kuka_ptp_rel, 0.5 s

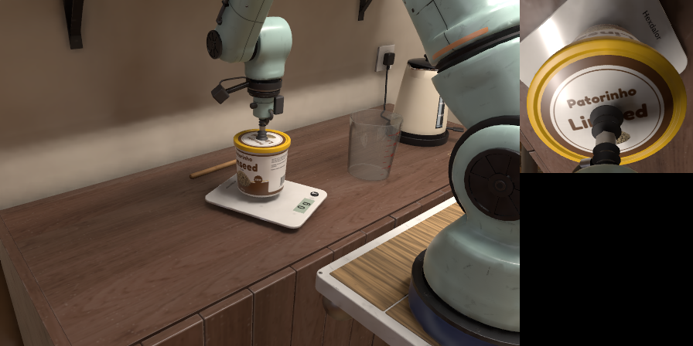R joints 89 36 -3 109 4 35 -95, 178 -571 138, 0 0 -100, 0 -100 0, 0. Camera 724 80 483, -57 -69 -44, -78 63 3

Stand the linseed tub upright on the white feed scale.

PTP_REL {A1 0.08, A2 1.47, A3 0.13, A4 0.14, A5 0.11, A6 -1.61, A7 -0.08}
